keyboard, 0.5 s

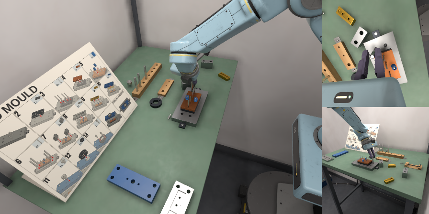R 101 485 612, 26 88 39, 83 0 -56, 15. Camera 570, -5 71 70, 100 6 0

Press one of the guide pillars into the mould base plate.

> a31 r75 w14 k1 q8 j1
